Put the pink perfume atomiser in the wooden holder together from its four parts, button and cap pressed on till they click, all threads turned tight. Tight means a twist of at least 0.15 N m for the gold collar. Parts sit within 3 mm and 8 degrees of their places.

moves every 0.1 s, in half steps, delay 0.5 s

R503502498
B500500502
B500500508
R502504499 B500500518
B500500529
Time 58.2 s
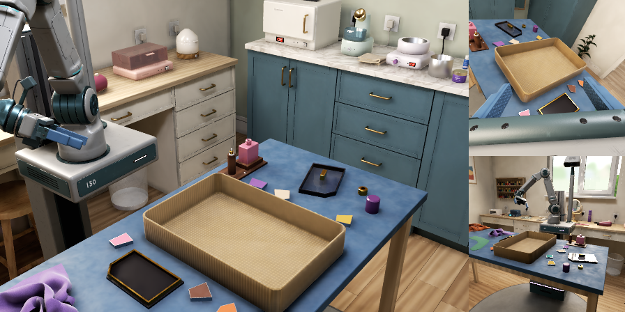C527 R416615504591541505521464409110e381538565

B500500537
R503502498 B500500544
B500500551
B500500558
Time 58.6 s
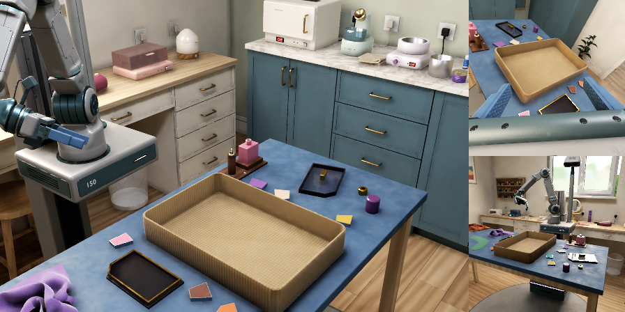C527 R417615504591541506522464409110e381538565

B500500564
R502504499 B500500569
B501500573
B502500576
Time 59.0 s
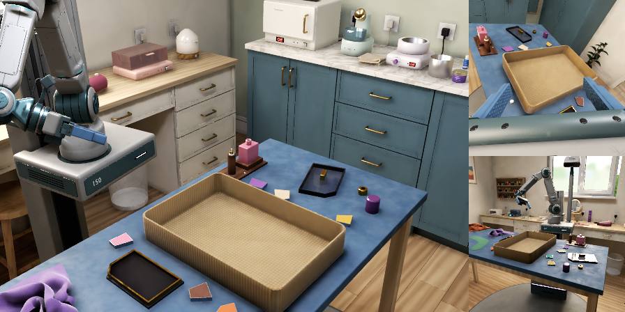C527 R428615510590541516532464412110e385538566

R506504498 B501500580
B500500585
B499500587
R502502500 B499500586
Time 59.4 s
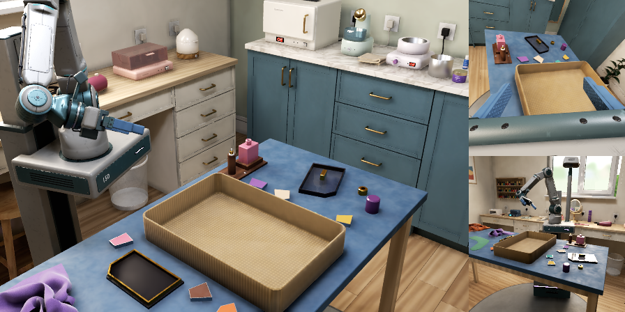C527 R444615523585541533549464421110e391538569

B499500585
B500500583
B500500581
B500500578
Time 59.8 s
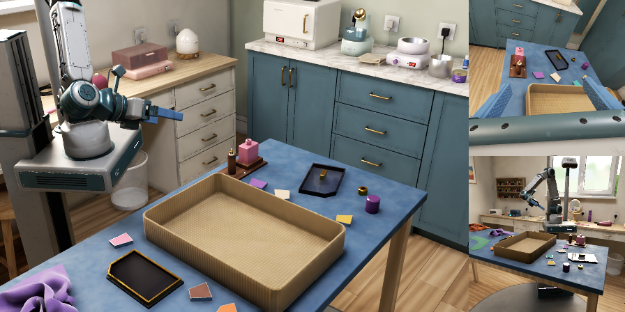C527 R461615542575541552566464434110e399538574

B500500573
B500500567
B502499567
B501499560
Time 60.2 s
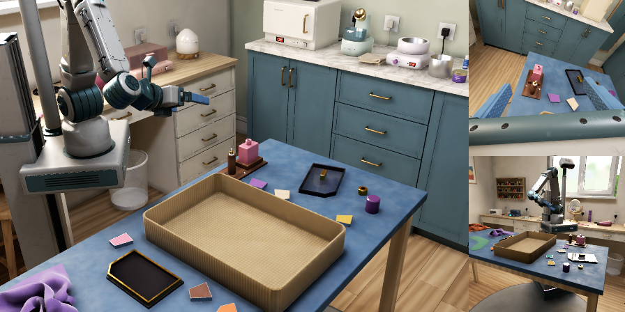C527 R473615566560541569580464452110e404538582

R507508477 B499499548
B499499537
R504500475 B500499527
B500499520
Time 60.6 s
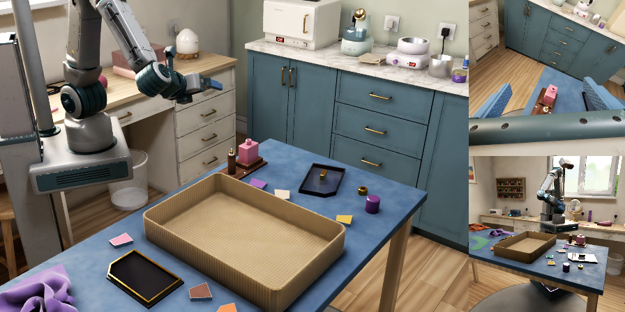C527 R478615590545542579588463470110e408538589

R499498497 B499499513
B502499506
B511499501
B527499500
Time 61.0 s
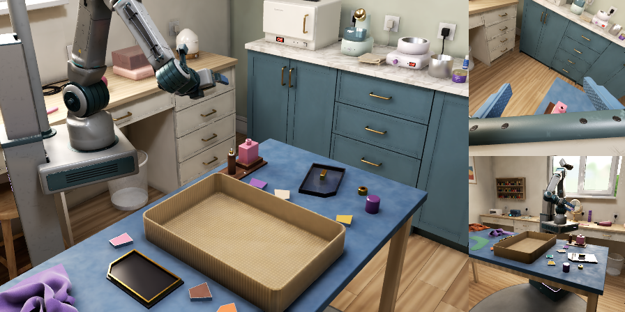C527 R481617603533542584592464482110e412539592

B542499502
R509504501 B552500506
B555500506
B552500505
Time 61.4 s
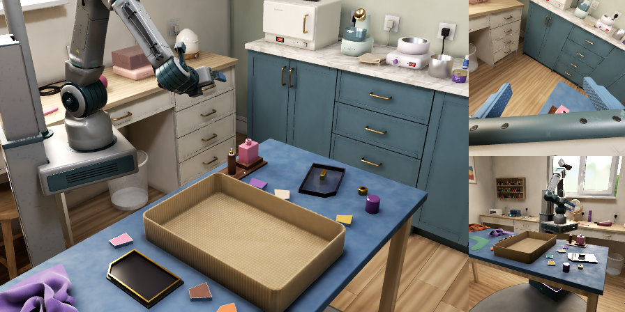C527 R479616605531541586592464484110e413539593

B542500504
B528500504
hold
B501500496
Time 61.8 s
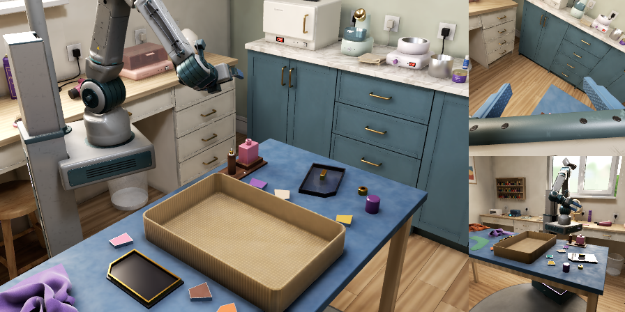C527 R495616613531541585592464484110e426539600

B498500484
B499500468
B500500457
R503502495 B500500449
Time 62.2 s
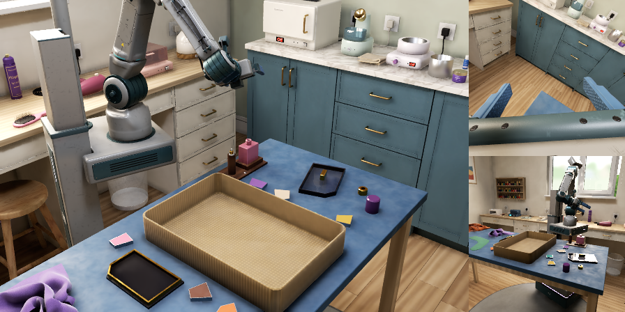C527 R509616622531542586592464484110e442539609

B500500442
B500500430
B500500423
R521510507 B500500422
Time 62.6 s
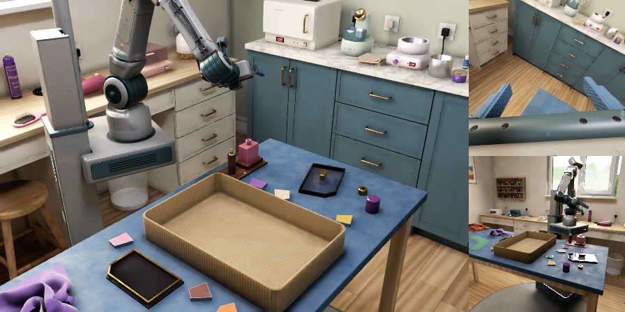C527 R509616617535542584591464480110e441539608

B500500420
B500500417
B500500417
R500498500 B499501418
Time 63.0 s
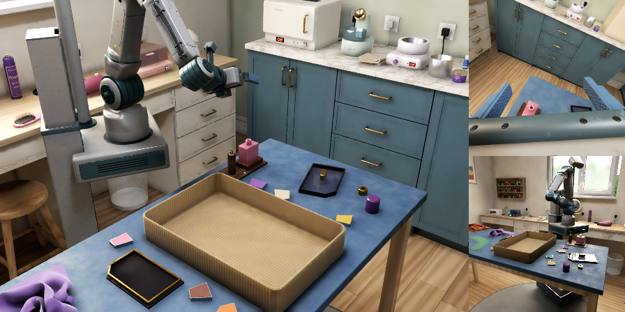C527 R505615597550541577586463464110e440540602

B499501421
B499501425
B500501430
B500501438
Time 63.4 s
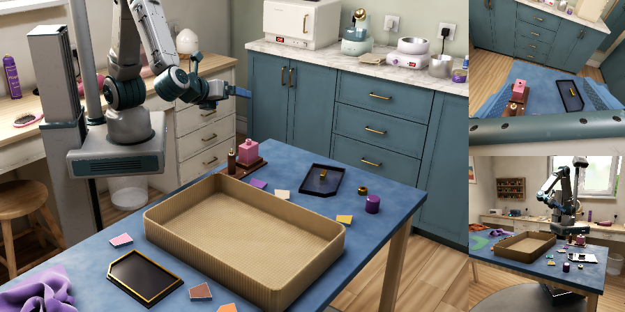C527 R499616573566541563576464445110e437540592

B500501444
B500500450
R507498519 B500500459
B501500471
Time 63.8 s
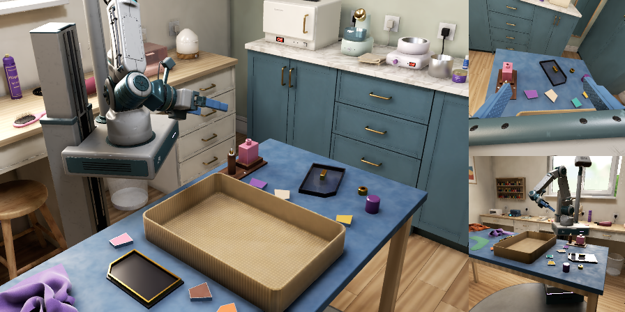C527 R487616554577541548563464431110e429540586

B501499483
R503500503
hold
hold
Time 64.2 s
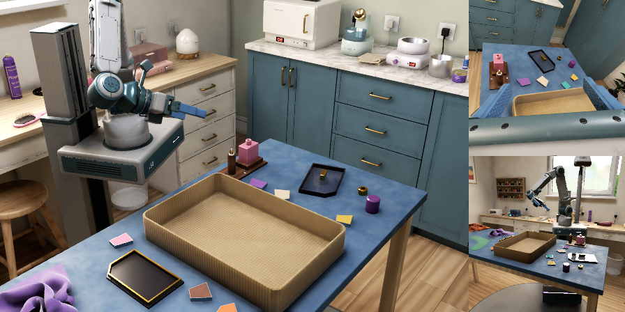C527 R475615543584542534550463422110e422538587

hold
hold
hold
R513514517482492502460 B500500500
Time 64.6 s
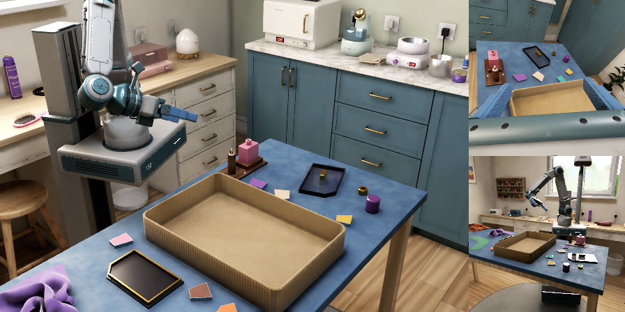C527 R472615538586541530546464419110e421538586

R523526534461484504460
R531534550447478507460
R533538554441472509463
R533540556438468510500
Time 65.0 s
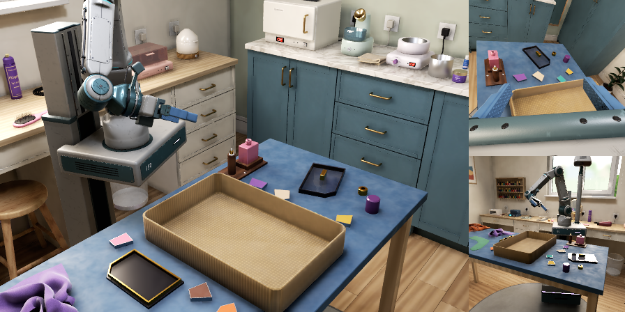C527 R471615538586541531546464419110e421538586

R535540555438464510500
R533540556441462513500
R533540556443460514500
R533540556445458514500
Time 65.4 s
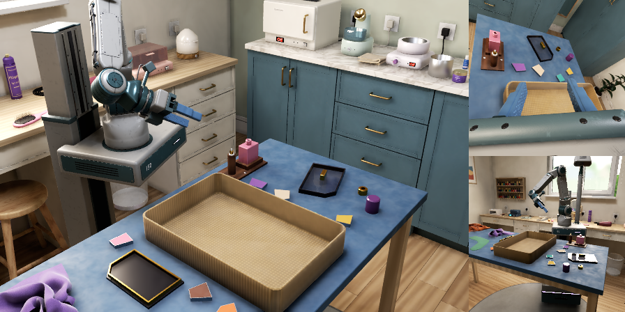C527 R476620546581552527556444439047e420536593

R533540556446456515500
R533538556449454517500
R533538556451452518500
R533538556454450521500
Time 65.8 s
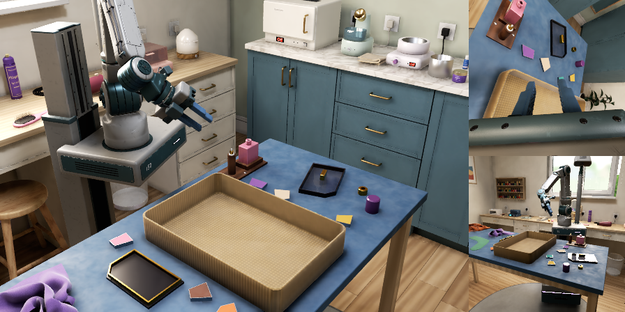C527 R483628558569569520572432485034e419534605

R533538556457450522500
R533538556460448523500
R533538554462446525500
R533542554465446526500
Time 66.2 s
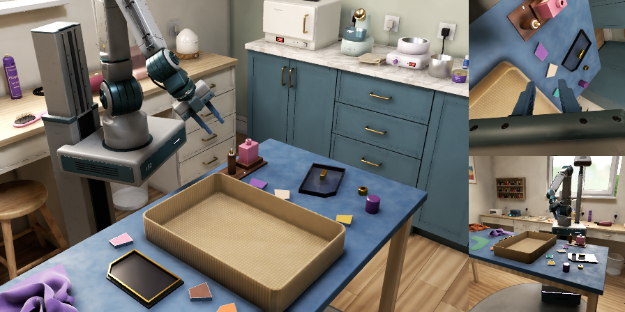C527 R488635569558581512576442529034e417534613

R532550552467448527500
R527554539475460520500
R519556523485476512500
R509540512494488507500
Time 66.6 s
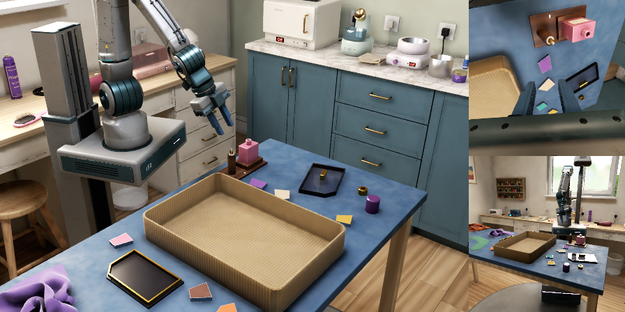C527 R495643582542591502564469570034e420534614

hold
hold
hold
hold
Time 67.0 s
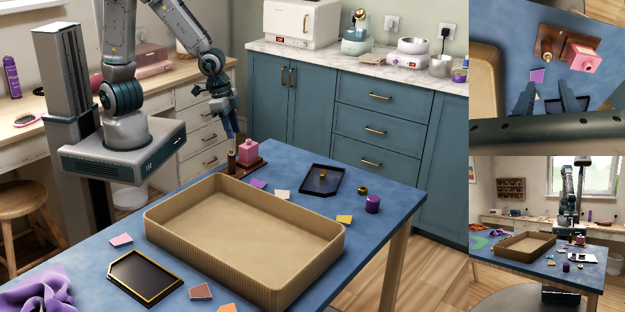C527 R500652592527596493537496593034e429535606

hold
R506508500
hold
R506508500
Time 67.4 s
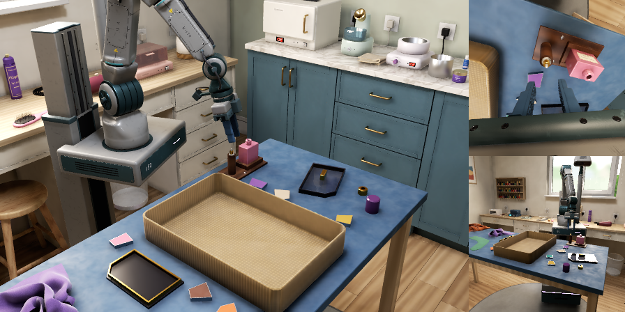C527 R501656593524597492532500595034e433536603

hold
hold
R499534504
R494560507e508502493
R496564506e514504493
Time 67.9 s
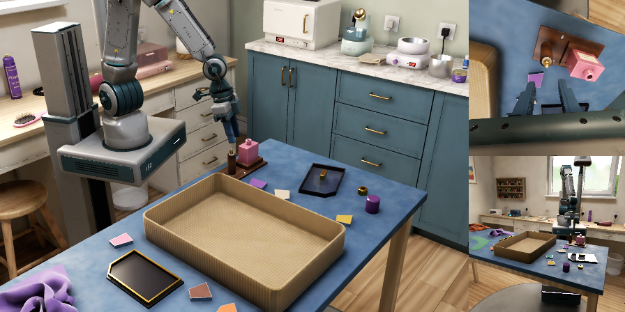C527 R501657593524597492532500595034e434536603

R501548502e508502505
R503528503e495496515
hold
hold
hold
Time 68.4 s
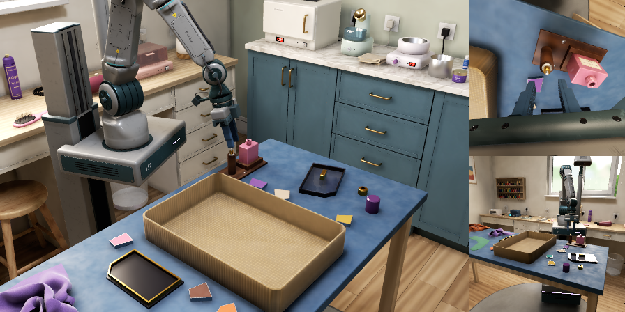C527 R500661594524597492532500595034e438537600

hold
hold
R504506501
hold
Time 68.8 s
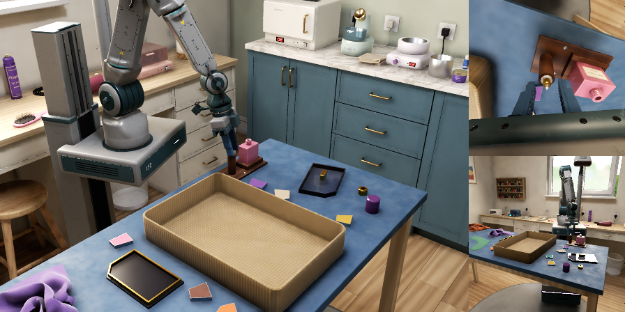C527 R499668594524597492532500595034e443539597

hold
hold
R504504501500500500466
hold
hold
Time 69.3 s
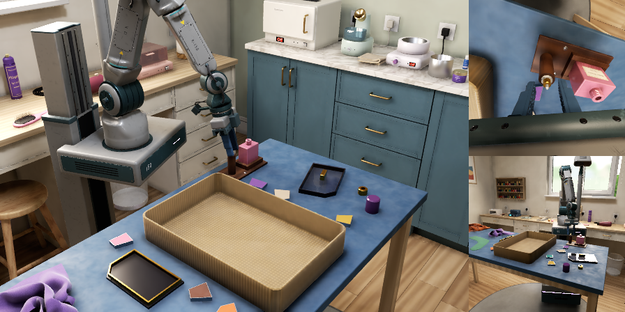C527 R500668594524597492532500595034e443539598

hold
hold
hold
R504480501
R507452502
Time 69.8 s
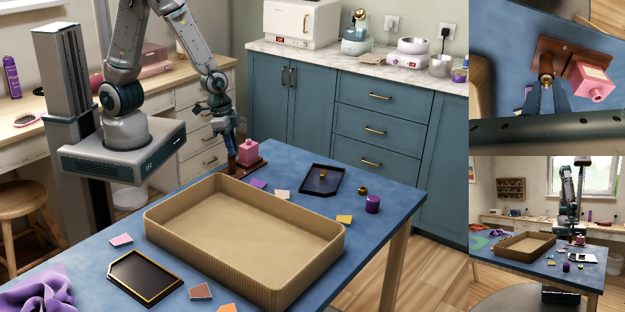C527 R500668594524597492532500595011e443539598

R504432501
R508428504
R518424515502496499500
R533430531502490499500
R555458552501482502500
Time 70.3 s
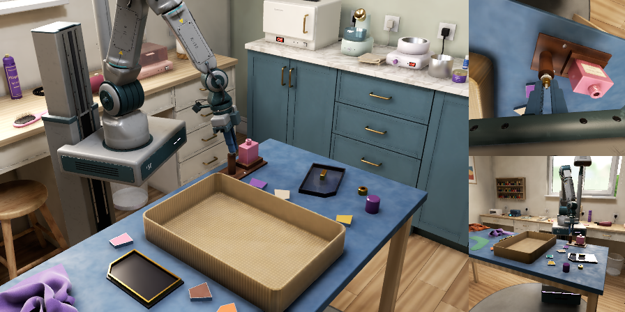C527 R500665594524597492532500595010e442539598

R572490568501478502500
R569508562500480500500
R552508549500484500500
R529506528
